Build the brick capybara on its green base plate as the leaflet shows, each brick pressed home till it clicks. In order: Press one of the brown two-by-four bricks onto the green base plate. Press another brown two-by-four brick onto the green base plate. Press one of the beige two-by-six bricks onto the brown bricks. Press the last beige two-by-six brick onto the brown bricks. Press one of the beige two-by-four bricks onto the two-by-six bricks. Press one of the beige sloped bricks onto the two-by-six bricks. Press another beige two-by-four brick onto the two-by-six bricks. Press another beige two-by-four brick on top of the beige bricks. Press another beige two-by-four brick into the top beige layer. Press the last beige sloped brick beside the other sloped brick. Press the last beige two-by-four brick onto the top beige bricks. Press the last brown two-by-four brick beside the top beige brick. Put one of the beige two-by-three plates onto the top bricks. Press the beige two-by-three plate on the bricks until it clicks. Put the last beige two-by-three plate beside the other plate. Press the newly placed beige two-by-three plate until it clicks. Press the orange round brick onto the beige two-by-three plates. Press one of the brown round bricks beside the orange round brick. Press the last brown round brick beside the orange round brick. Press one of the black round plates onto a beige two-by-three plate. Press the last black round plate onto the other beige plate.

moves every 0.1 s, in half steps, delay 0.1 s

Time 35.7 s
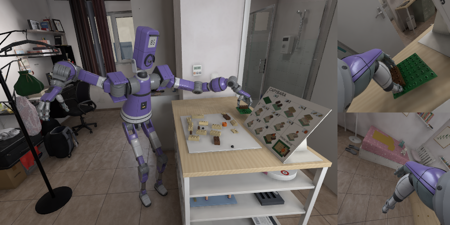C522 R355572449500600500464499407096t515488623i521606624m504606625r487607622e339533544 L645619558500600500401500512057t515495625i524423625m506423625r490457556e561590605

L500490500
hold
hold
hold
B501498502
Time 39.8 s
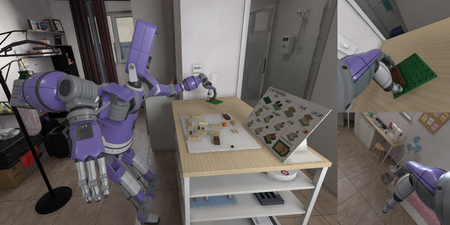C522 R455572334500600500536500407096t515488623i521606624m504606625r487607622e380533393 L595617611500600500419500442057t515495625i524423625m506423625r490457556e502588588

L486500494500492500500
L471502483500482500500
L454502474500472500500
L440504468500462500500
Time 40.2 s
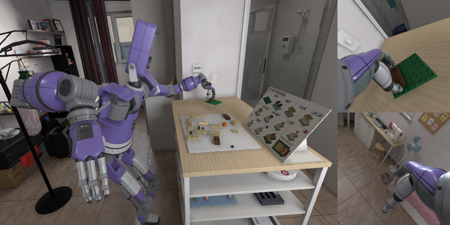C522 R455572334500600500536500407096t515488623i521606624m504606625r487607622e380533393 L590617608500600500424500435057t515495625i524423625m506423625r490457556e500589589

L426504462499454501500
L418506456499450501500
L413506453500446503500
L414506454500446503500
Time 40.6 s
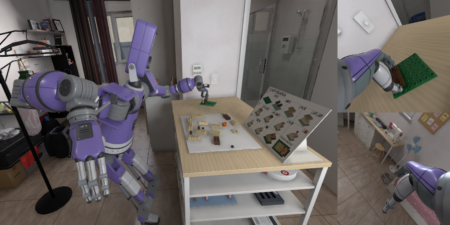C522 R455572334500600500536500407096t515488623i521606624m504606625r487607622e380533393 L574618600501600500450501413057t515495625i524423625m506423625r490457556e491592594

L416506453499446501500e483492511
L418508453499448501500e483434532
L428518463498456504500e486416535
L440534474498464504500e492438521
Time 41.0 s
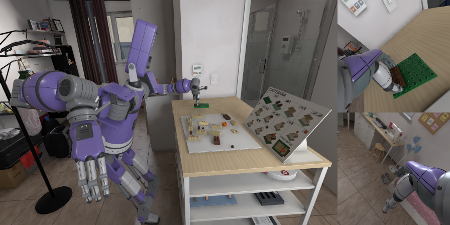C522 R455572334500600500536500407096t515488623i521606624m504606625r487607622e380533392 L557620590502600501487501401057t515495625i524423625m506423625r490457556e487587597

L464546484497478503500e494476508
L483550494499490501500e496502501
L494542497e500510497
L499528499
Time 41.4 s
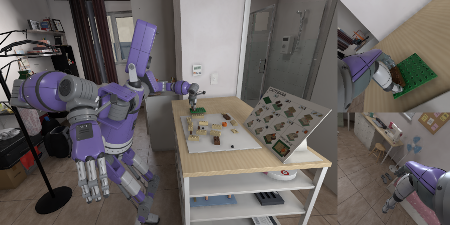C522 R455572334500600500536500407096t515488623i521606624m504606625r487607622e380533393 L550630587500600501501501400057t515495625i524423625m506423625r490457556e485580600

L500512500
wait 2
Lt502476498i499511498m500511497
Lt500499500i500501500m500501500
L500500500t500501500i500499500m500499500
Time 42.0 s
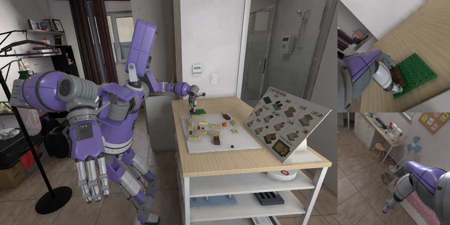C522 R455572334500600500536500407096t515488623i521606624m504606625r487607622e380533392 L550632587500600500501500400058t515495624i524422625m506422625r490457556e485581600

Lt500501500i500498500m500498500
Lt500501500i500498500m500498500
Lt500501500i500497500m500497500
Lt500505499i500490500m500490500r500501504
Lt500506500i500488501m500487501r500501505
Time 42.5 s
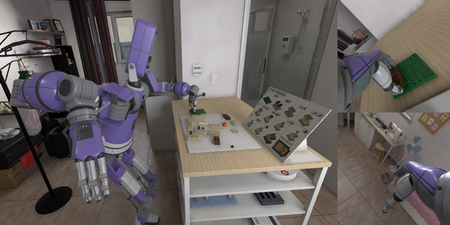C522 R455572334500600500536500407096t515488623i521606624m504606625r487607622e380533392 L550632587500600500500500400064t515498624i524419625m506420625r490457556e485581600

Lt500502500i500490500r500501505
Lt500498500r500501505
Lr500501505
L500498500t500498500r500501504
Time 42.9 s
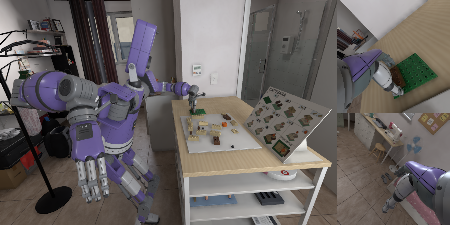C522 R455572334500600500536500407096t515488623i521606624m504606625r487607622e380533392 L550632587500600500500500400080t515502624i524407625m506407626r490459562e485581600

hold
L500498500
L500488500
L500468500
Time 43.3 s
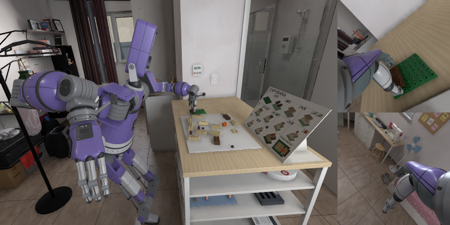C522 R455572334500600500536500407096t515488623i521606624m504606625r487607622e380533392 L550632587500600500501500400078t515500624i524407625m506407626r490460566e485581600

L507450493500504500500
L519436485500512500500e516476499
L535442473499524501500e524470497
L555468457500540500500e533500486
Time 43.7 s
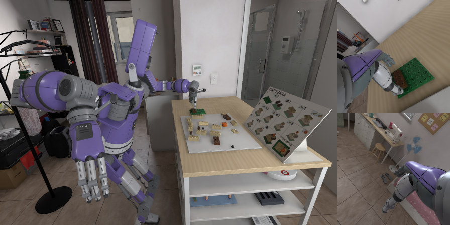C522 R455572334500600499536499407096t515488623i521606624m504606625r487607622e380533392 L552622585500600500496500400078t515500624i524407625m506407626r490460566e487578600

L572490442500554500500e542524475
L576502438500558500500e542530472
L579502435500558500500e541526470
L579500435500558500500
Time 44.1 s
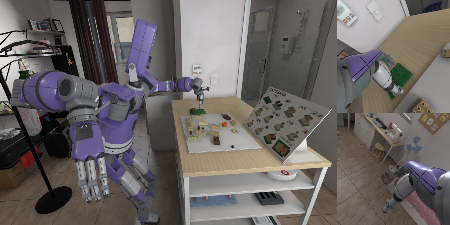C522 R455572334500600499537500407096t515488623i521606624m504606625r487607622e380533393 L565618574500600500462500408078t515500624i524407625m506407626r490460566e495580595

L579500435499558499500
L579502435499558499500
L579502435499560499500
L578502437500558497500
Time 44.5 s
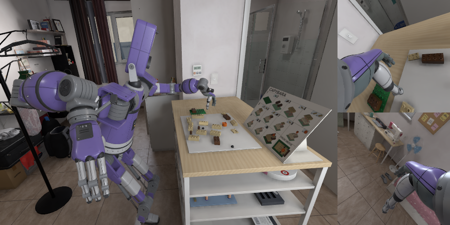C522 R455572334500600499536500407096t515488623i521606624m504606625r487607622e380533392 L582617560499600500426499432078t515500624i524407625m506407626r490460566e505585587

L573502441500554497500
L567500446499550499500
L561504451499546499500
L548514461499536499500
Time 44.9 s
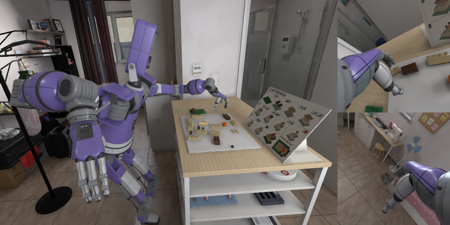C522 R455572334500600499536500407096t515488623i521606624m504606625r487607622e380533392 L598617547499600501406499467078t515500624i524407625m506407626r490460566e513587579

L534522472499526499500e513502482
L519526485499514499500
L507524496499506499500
L501514499
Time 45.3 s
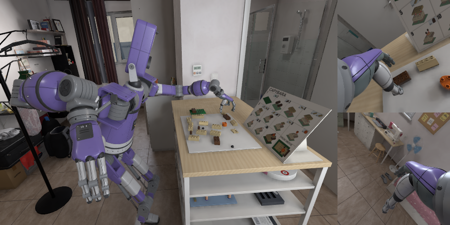C522 R455572334500600500537500407096t515488623i521606624m504606625r487607622e380533392 L606621541500600501401500487078t515500624i524407625m506407626r490460566e517587574

hold
L500500500
hold
L499504501t500494500i500506500m500504499
L499518501t500489500i500511500m500510499
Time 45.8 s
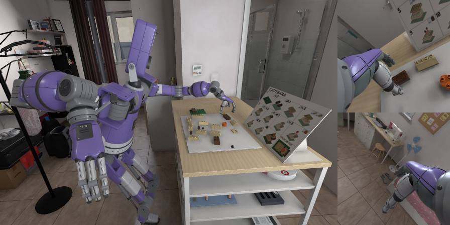C522 R455572334500600500536500407096t515488623i521606624m504606625r487607622e380533392 L606623541500600500401500488078t515500624i524407625m506407626r490460566e517588574

L501528501t500487500i500513500m500512500
L501532501t500489500i500506500m500512500
L500532503t500496500i500505500m500505500
L500524503t500497500i500504500m500504500
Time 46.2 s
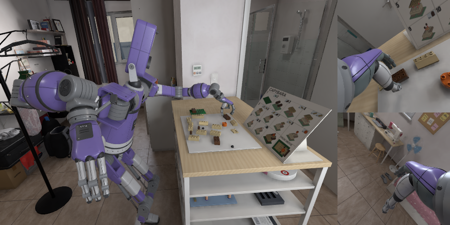C522 R455572334500600500536500407096t515488623i521606624m504606625r487607622e380533392 L606628541500600500401500488053t515487624i524419625m506419625r490460566e516590574

L500514500t500495500i500504500m500503500
L500506500t500501500i500501500m500501500
Lt500494500i500503500m500503500
Lt500501500i500500501m500499500
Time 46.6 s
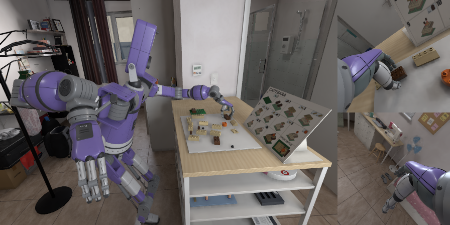C522 R455572334500600500536500407096t515488623i521606624m504606625r487607622e380533392 L606631541500600500401500488045t515483624i524423625m506423625r490460566e515591574

Li500499500
Li500499500
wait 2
Lt500495500i500504500m500504500
Li500505500m500505500
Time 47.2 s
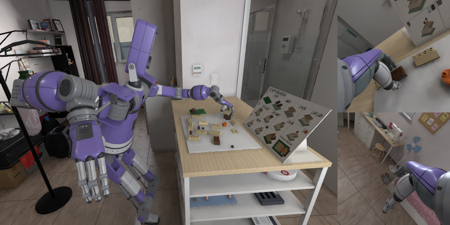C522 R455572334500600500536500407096t515488623i521606624m504606625r487607622e380533392 L606631541500600500401500488046t515484624i524423625m506422625r490460566e515591574

Lt500495500i500505500m500505500
Lt500496500i500505500m500505500
Lt500496500i500505500m500505500
Lt500496500i500505500m500505500
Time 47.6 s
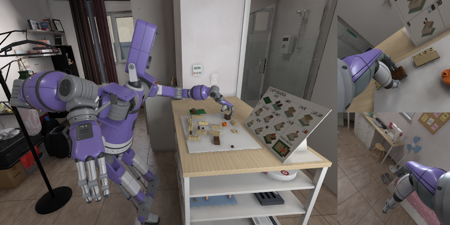C522 R455572334500600500536500407096t515488623i521606624m504606625r487607622e380533392 L606631541500600500401500488035t515478624i524429625m506428625r490460566e515591574

Lt500496500i500505500m500505500
Lt500501500i500501500m500502500
Lt501487497i499506498m500505498r500500499
Lt503471491i498513496m499512495r500500497
Lt505458482i497520493m499518492
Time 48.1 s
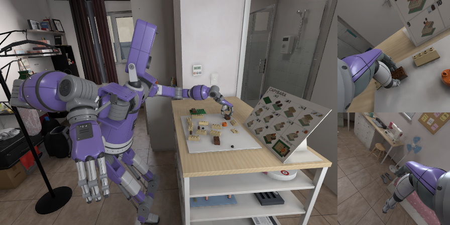C522 R455572334500600500536500407096t515488623i521606624m504606625r487607622e380533392 L606631541500600500401500488028t515477624i524433625m506433625r490460566e515591574

Lm499518492r500500497
L500494500i498522492m499520491r500500497
L500476500
L494456505t504461482r500500497
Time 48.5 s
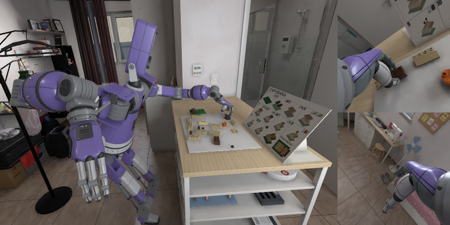C522 R455572334500600500536500407096t515488623i521606624m504606625r487607622e380533392 L606631541500600500401500488025t515473624i523433625m506433625r490460562e515591574

L482442519
L464444541500502500500r500499497
L441468566500506500500
L423494585499506501500
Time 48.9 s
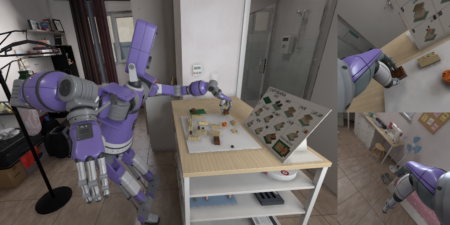C522 R455572334500600500536500407096t515488623i521606624m504606625r487607622e380533392 L602620546501600500401501488025t515473624i525434625m506433625r490459559e513587579

L419502592499506501500r500499499e409454584
L419502592499506501500
L420502587500506503500
L423502585501506501500i496522492r500499499
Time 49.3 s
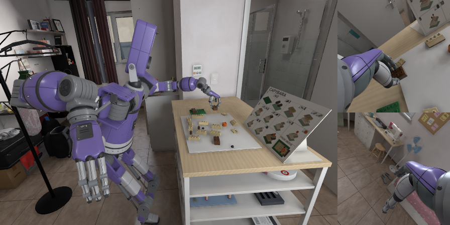C522 R455572334500600500537500407096t515488623i521606624m504606625r487607622e380533393 L585619565501600500400501493025t515473624i525434625m506433625r490458557e494578597

L432504577500506500500
L441506568499504501500
L454516551499502501500
L470524533499502501500
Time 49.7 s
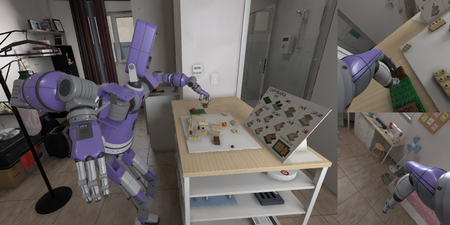C522 R455572334500600500536500407096t515488623i521606624m504606625r487607622e380533393 L571620581500600501400500497025t515473624i523433625m505433625r490457556e476560604

L484526518
L494520508
hold
hold
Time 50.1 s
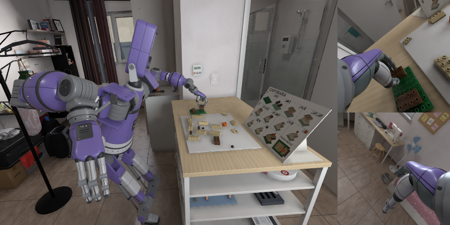C522 R455572334500600500536500407096t515488623i521606624m504606625r487607622e380533393 L566625586500600500400500498025t515473624i523433625m505433625r490457556e473555605

hold
hold
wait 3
L499510496500502500500
L497518494500504500500
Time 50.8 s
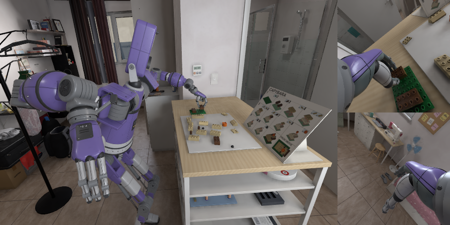C522 R455572334500600500536500407096t515488623i521606624m504606625r487607622e380533393 L566625586500600500400500498025t515473624i523433625m505433625r490457556e473555605

L499522496500504500500
L499522499
L500518500
L500512500
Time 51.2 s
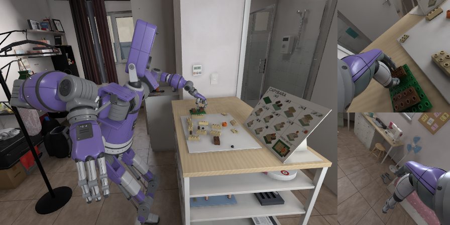C522 R455572334500600500536500407096t515488623i521606624m504606625r487607622e380533393 L566630585500600500400500500025t515473624i523433625m505433625r490457556e473556605

L500510500
L500512500
L500516500
L500520500
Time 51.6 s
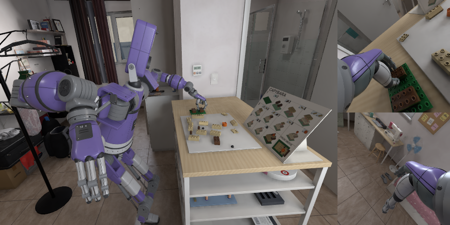C522 R455572334500600500536500407096t515488623i521606624m504606625r487607622e380533393 L566631585501600500400501500025t515474624i523434625m505434625r490457556e474557605

L499520501
hold
hold
L499526501t503460482m500519492
L499532501
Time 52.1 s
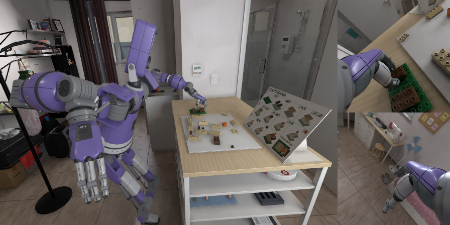C522 R455573334500600500536500407096t515488623i521606624m504606625r487607622e380533393 L566631585501600500400501500025t515474624i523434625m505434624r490457556e474557605

L499536501t505460482
L499534501
L499536501
L499534501
L499526501
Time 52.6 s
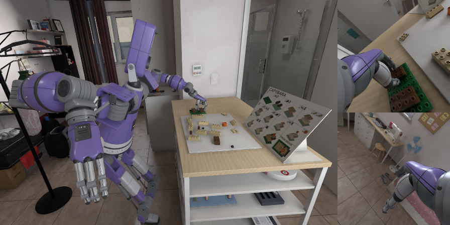C522 R454573333500600500536500407096t515488623i521606624m504606625r487607622e380533393 L566632585502600500400502500025t515475624i523435625m505435624r490457556e474558605

L499518501
L499516501
L499514501
hold
hold
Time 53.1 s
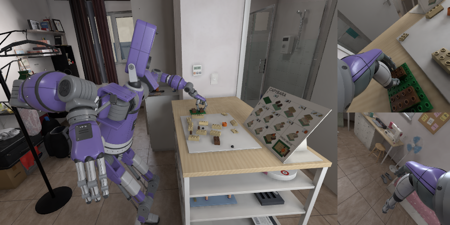C522 R455572334500600500536500407096t515488623i521606624m504606625r487607622e380533393 L566632585501600500400501500025t515475624i523435625m506435624r490457556e474558605

L499508501t502478493i499510497m500510496
L497500500t499500500i500501500m500501500
Lt500501500i500499500m500499500
L499500501t500501500i500499500m500499500
Lt500501500i500498500m500498500
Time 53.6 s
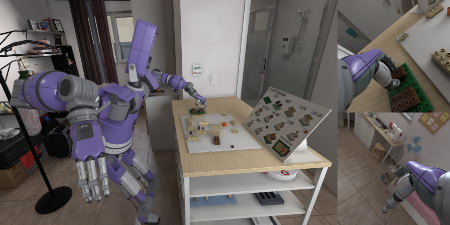C522 R455572334500600500536500407096t515488623i521606624m504606625r487607622e380533393 L566632585500600500400500500029t515477624i523433625m506433625r490457556e474557605

L500494500t500502500i500497500m500498500
L500478500t500508499i500491500m500491500r500501504
L500458497t500511499i500486500m500486500r500502506
L492440480500502500500t500514500i500483500m500482500r500503507
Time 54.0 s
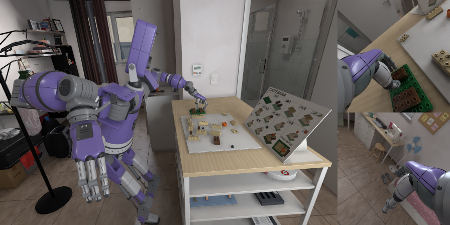C522 R455572334500600499536499407096t515488623i521606624m504606625r487607622e380533393 L566628585500600500400500500040t515482624i523427625m506427625r490458558e474556605

L485434457500504500500t500515500i501482500m500482500r500501505
L470454424500506500500t501517500i501483500m501482500r500500504e484486501
L460484398500506500500t501517500i500483500m501482501e497502500
L459500394500506500500t501514499i500488499m500487500
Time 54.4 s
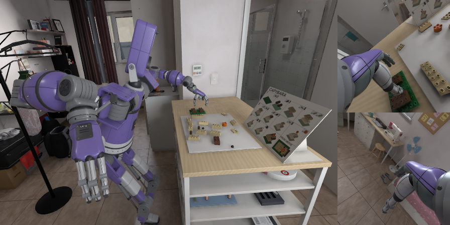C522 R455572334500600499536499407096t515488623i521606624m504606625r487607622e380533393 L561618573500600500400500503083t515501624i524404625m506404625r490460565e470552605

L463504404499508501500m500493500
L472514425499506501500
L479522445500504500500
L487526468
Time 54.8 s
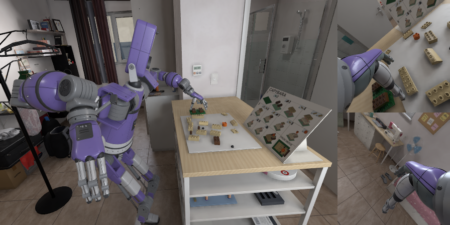C522 R455572334500600499536500407096t515488623i521606624m504606625r487607622e380533393 L554619555501600500400501507096t516512623i524394624m506394625r490459565e472555605

L495524486499502501500
L499516496
hold
hold
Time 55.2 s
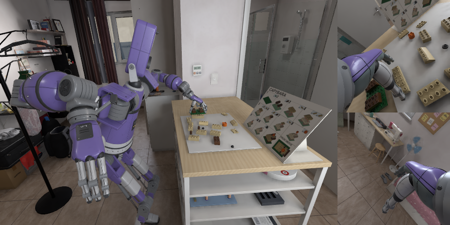C522 R455572334500600500537500407096t515488623i521606624m504606625r487607622e380533393 L553623552500600500400500508096t516512623i524394624m506394625r490459565e475558605

hold
L499514501
L500530503
L500536503
L500532503
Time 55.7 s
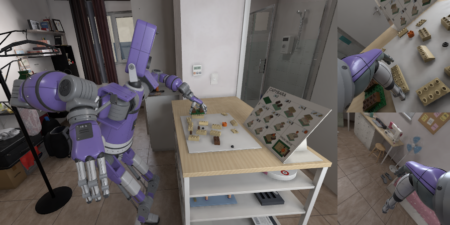C522 R455572334500600500536500407096t515488623i521606624m504606625r487607622e380533393 L553627552500600500400500508096t516512623i524394624m506394625r490459565e475559605

L499528501
L500518500
L500510500
hold
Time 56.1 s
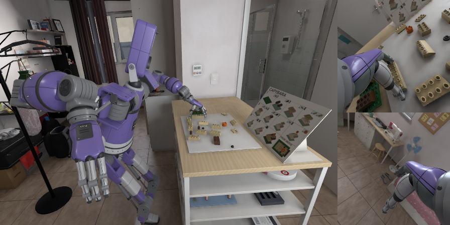C522 R455572334500600500536500407096t515488623i521606624m504606625r487607622e380533393 L553632552500600500400500508096t516512623i524394624m506394625r490459565e476561604

hold
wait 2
Lt499490501i500505501m500505500
hold
Li500505501m500505500
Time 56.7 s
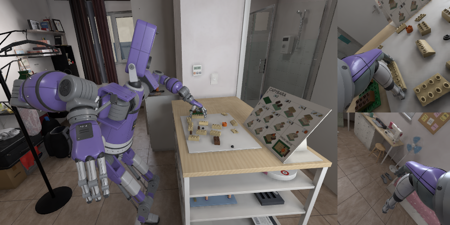C522 R455572334500600500536500407096t515488623i521606624m504606625r487607622e380533393 L553633552500600500400500508096t515508624i524397625m506396625r490459565e476561604

Lt500500501i500501501m500505500
Lt501483502i499510502m500508500r500500499
Lt502463500i499519503m500515500r500500497
Lt503448496i499525503m500521500
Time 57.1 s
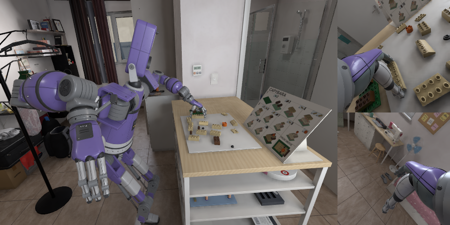C522 R455572334500600500536500407096t515488623i521606624m504606625r487607622e380533393 L553633552500600500400500508092t515506624i524398625m506399625r490459565e476561604

Lm500523500r500500497
L500490500i498525503m499523499r500500497
L500472500t502453495i498526503m499524499
L500450503r500500497
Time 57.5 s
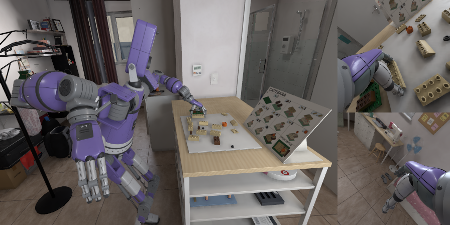C522 R455572334500600500536500407096t515488623i521606624m504606625r487607622e380533393 L553631552500600500400500508090t515503625i524398625m506398625r490459561e476560604

L501430507
L504432534500498500500r500499497
L510452575500494500500e457454501
L514478604500492500500e460458498
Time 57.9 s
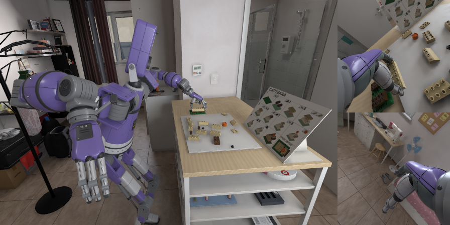C522 R455572334500600500536500407096t515488623i521606624m504606625r487607622e380533393 L553618558500600500400500507090t515503624i524398625m506398625r490459558e472554605

L517492615500492500500r500499499
L514504607500492500500
L513512591500492500500
L511524568500494500500
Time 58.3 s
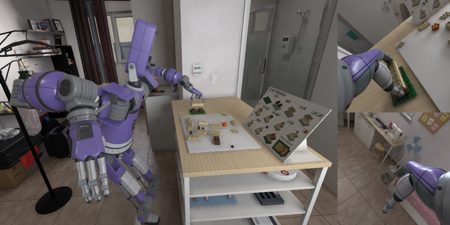C522 R455572334500600500536500407096t515488623i521606624m504606625r487607622e380533392 L557617581500600500400500501090t515503624i524398625m506398625r490458556e465546604

L506538538
L502540517503498500500
L500532506
L499520501
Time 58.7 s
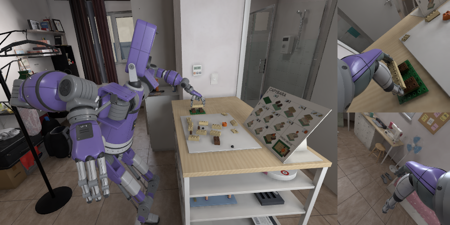C522 R455572334500600500537500407096t515488623i521606624m504606625r487607622e380533392 L558624589500600500400500499090t515503624i524398625m506398625r490457556e466547604

L500508500
hold
hold
hold
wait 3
